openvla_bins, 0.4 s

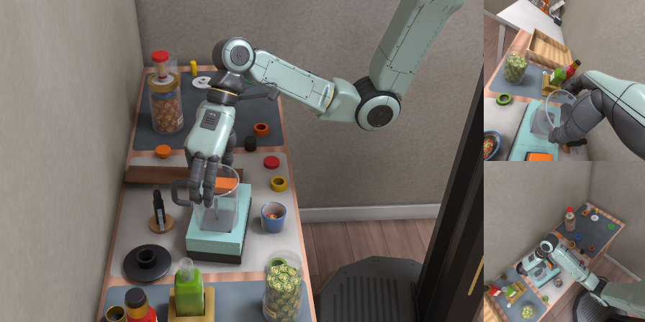R -55 43 1167, -2 79 61, -41 55 -73, 92, tips 19 2 149, 31 113 150, 9 113 150, -14 52 67. Base. Camera 967, -1 -77 -64

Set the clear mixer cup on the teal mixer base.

128 127 127 128 128 128 209 126 92 131 130 146 128 128 147 130 128 128 128 128 128 128
